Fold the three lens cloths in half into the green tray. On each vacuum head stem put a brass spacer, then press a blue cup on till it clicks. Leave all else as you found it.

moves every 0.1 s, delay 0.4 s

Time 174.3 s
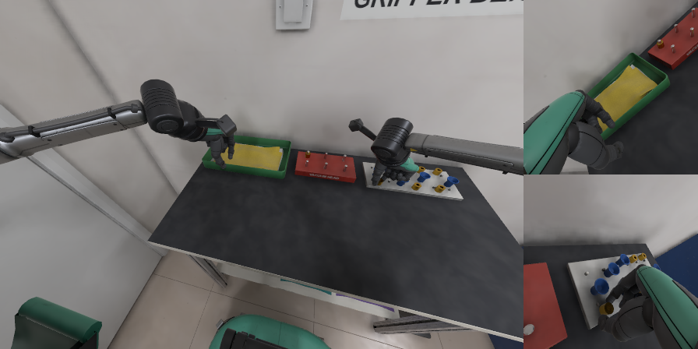C547 R584602342500600500590500544009t515530625i515564626m506543574r490540566l478539559e608532261 L472578340500600500464500407012t515473624i515434626m506457574r490460566l479461560e386531280 E514535

Rt501516494i502484493m500500497r500500497l501500497
Rt502518494i503484494m500500497r500500497
Ri503483494m500500497r500500497l501500497
Rm500500497r500500497
Rm500500497r500500497l500500498
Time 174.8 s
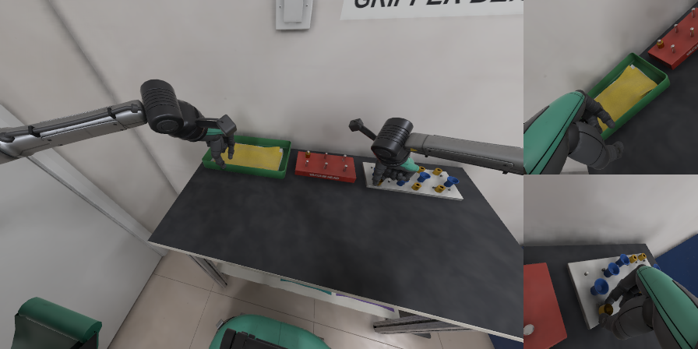C547 R584602342500600500590500544004t515532625i516559625m506544573r490540565l479539559e608532261 L472578340500600500464500407012t515473624i515434626m506457574r490460566l479461560e386531280 E514535

Rm500500497r500500497l500500498
hold
Rm500500497r500501497l500501498
hold
R500499500m500500497l500501498
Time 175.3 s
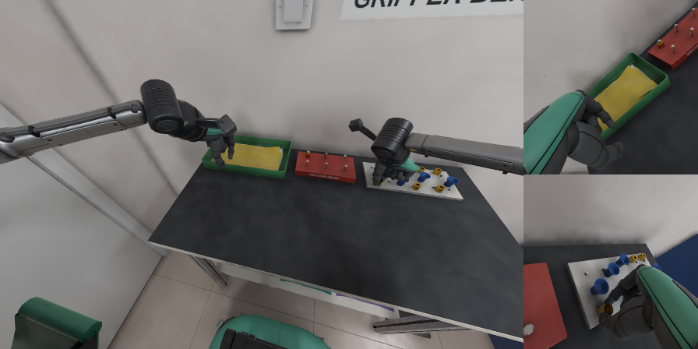C547 R584602342500600500590500544004t515533624i516559625m506544568r490540560l479540554e608532261 L472578340500600500464500407012t515473624i515434626m506457574r490460566l479461560e386531280 E514535

R500494500
R500488500m500501498r499501499l500501499
R500484499
R499484499
R497484501r500502499
R493484503
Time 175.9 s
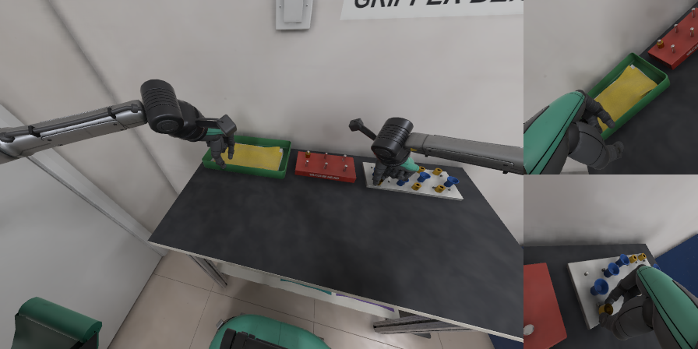C547 R584601342500600500590500544004t515533624i516559625m506544564r490541557l478541552e608532261 L472578340500600500464500407012t515473624i515434626m506457574r490460566l479461560e386531280 E514535

R486483505
R480484507
R476490508
R475496508500498500500
R473498509500496500500
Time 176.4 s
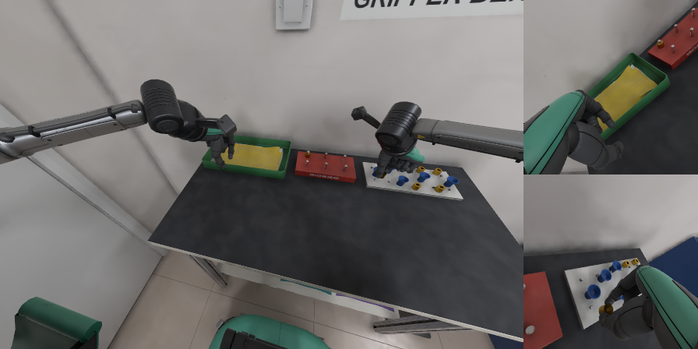C547 R583593342500600500590500544004t515533624i516559625m506545563r490543556l478542551e608529261 L472578341500600500464500407012t515473624i515434626m506457574r490460566l479461560e386531280 E514535

R471498510500494500500
R468499511500493500500
R467499511501492500500
R466499511501491500500
R467499511501491500500
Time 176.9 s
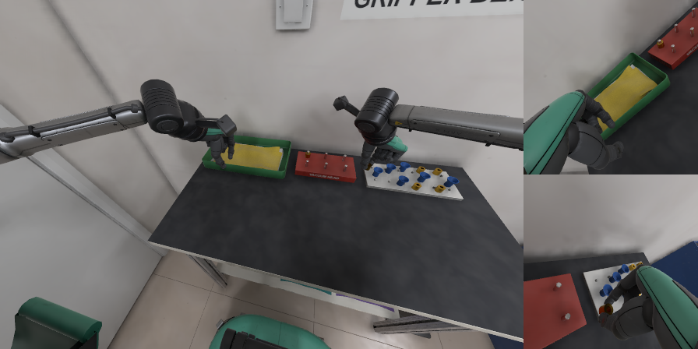C547 R573589346500600500589500546004t515533624i516559625m506545563r490543556l478542551e601528268 L472578340500600500464500407012t515473624i515434626m506457574r490460566l479461560e386531280 E514535

R469499511500491500500
R471499510500493500500
R473499509500495500500
R475499508501496500500
R478500507
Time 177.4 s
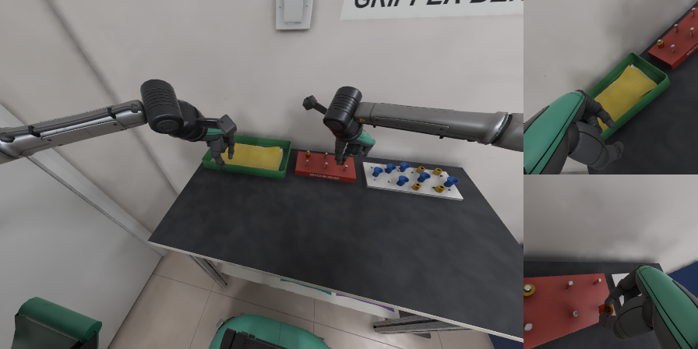C547 R554588352500600500581500559004t515533624i516559625m506545563r490543556l478542551e592528275 L472578340500600500464500407012t515473624i515434626m506457574r490460566l479461560e386531280 E514535

R481501506
R484503506
R486505505
R487506504
R489505503
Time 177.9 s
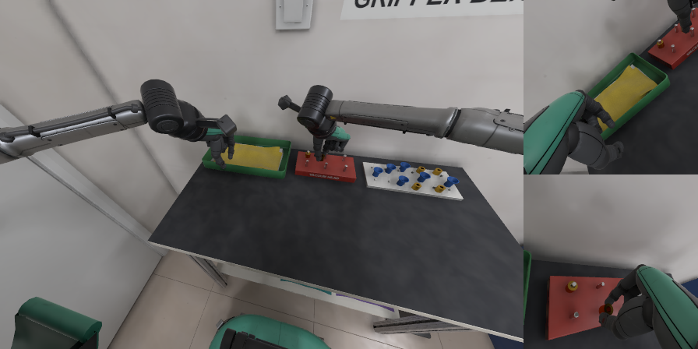C547 R541588356501600500575499566004t515533624i516559625m506545563r490543556l478542551e582528280 L472578340500600500464500407012t515473624i515434626m506457574r490460566l479461560e386531280 E514535

R493503502
hold
hold
hold
hold
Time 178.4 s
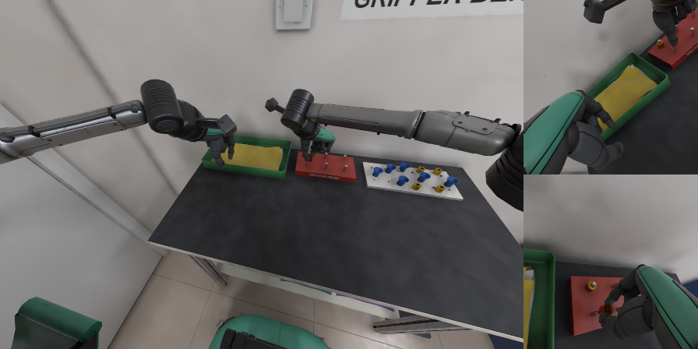C547 R533591359501600500575499566004t515533624i516559625m506545563r490543556l478542551e574530283 L472578340500600500464500407012t515473624i515434626m506457574r490460566l479461560e386531280 E514535

R499500499
hold
hold
R500501500
R500502500
R500503499
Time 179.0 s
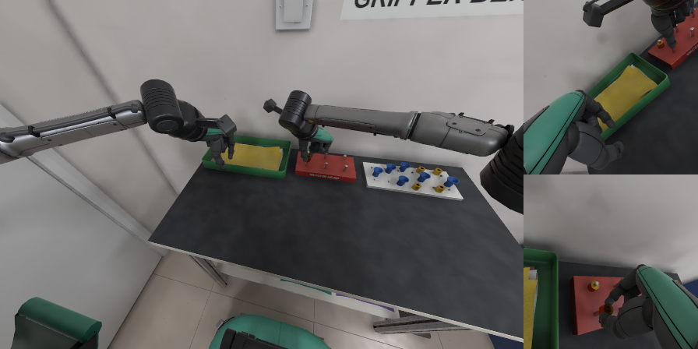C547 R532591359500600500575499566004t515533624i516559625m506545563r490543556l478542551e574531283 L472578340500600500464500407012t515473624i515434626m506457574r490460566l479461560e386531280 E514535

R500503499
R500504500
R500505500
R500506500
R500506499
R500505499
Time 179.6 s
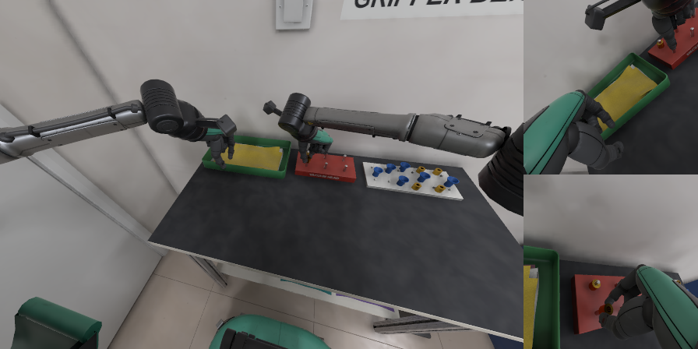C547 R532592359501600501575499566004t515533624i516559625m506545563r490543556l478542551e574531283 L472578340500600500464500407012t515473624i515434626m506457574r490460566l479461560e386531280 E514535

R500505500
R500505500
R500504500
R500503500
R500503500
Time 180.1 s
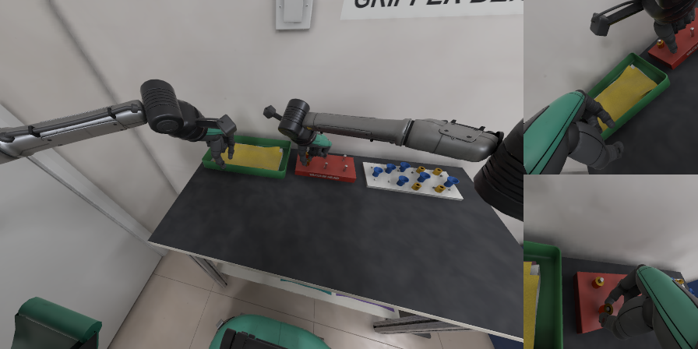C547 R532595359500600500575499566004t516533624i516559626m506545563r490543556l478542551e573532283 L472578340500600500464500407012t515473624i515434626m506457574r490460566l479461560e386531280 E514535

hold
hold
R500500499
hold
hold
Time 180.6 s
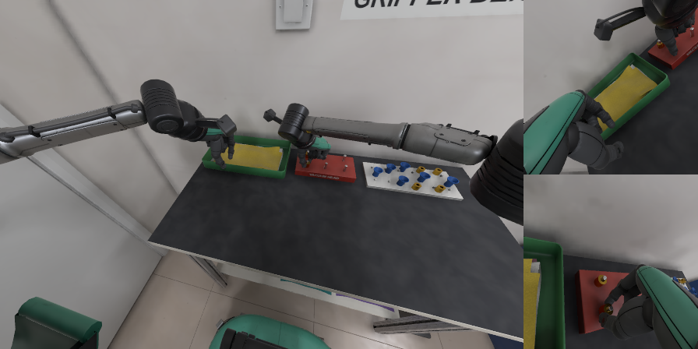C547 R532598359501600500575499566004t515533624i516559625m506545563r490543556l478542551e573534283 L472578340500600500464500407012t515473624i515434626m506457574r490460566l479461560e386531280 E514535

Rt501509497i501492497
Rt499500500i500499500
Rt500499500i500501500
Rt500498500i500501500
Rt500498500i500502500
Rt500498500i500502500
Rt500495500i499507500m500498503r500498504l501498502
Rm500499504r500499503l501497503
Rt500497500m500499508r500498507l500498505
Ri500501500r500500504
Rm500501504r500500504l501500503
